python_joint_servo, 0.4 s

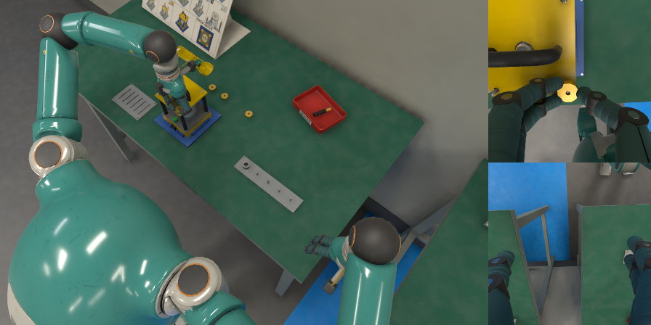R joints 115 127 -55 119 122 -108 -62, 322 -427 203, 1 1 -100, 0 100 1, 126, tips 0 -75 146, 12 74 147, -12 74 147. L joints 135 76 -73 120 -64 97 -21, 418 164 152, 0 1 -100, -12 -99 -1, 15, tips 0 16 145, 12 -15 146, -12 -16 146. Torso joints 322. Base. Camera 97 -376 968, 33 31 -89, 65 -76 -2
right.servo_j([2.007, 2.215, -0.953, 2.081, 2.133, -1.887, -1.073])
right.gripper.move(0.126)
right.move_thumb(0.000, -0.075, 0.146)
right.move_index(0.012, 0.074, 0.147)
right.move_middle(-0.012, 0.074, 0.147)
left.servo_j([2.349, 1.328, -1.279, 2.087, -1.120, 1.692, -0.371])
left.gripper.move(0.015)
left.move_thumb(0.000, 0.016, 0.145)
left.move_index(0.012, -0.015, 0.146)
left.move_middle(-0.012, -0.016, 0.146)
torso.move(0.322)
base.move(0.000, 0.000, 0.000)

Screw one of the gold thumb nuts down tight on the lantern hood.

right.servo_j([2.006, 2.215, -0.956, 2.083, 2.132, -1.884, -1.073])
left.servo_j([2.310, 1.326, -1.232, 2.095, -1.131, 1.710, -0.840])
left.gripper.move(0.000)
left.move_thumb(0.000, 0.009, 0.142)
left.move_index(0.012, -0.009, 0.144)
left.move_middle(-0.012, -0.010, 0.144)
torso.move(0.323)
